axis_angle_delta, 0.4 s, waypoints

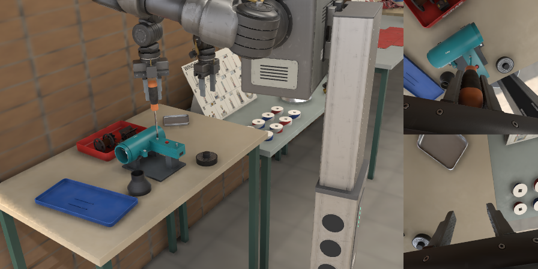R 469 -321 151, 0 1 -100, -19 -98 0, 56. L 500 22 252, 1 0 -100, -82 -58 0, 29. Base. Camera -276 1201 791, 41 -80 -44, -90 -44 -4

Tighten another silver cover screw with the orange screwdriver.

right position: 0.0 0.0 0.0
left position: 0.1 0.1 0.0; rotation: 0.00 0.00 1.00 55.0; gripper: 0.0
base: 0.0 0.0 0.0
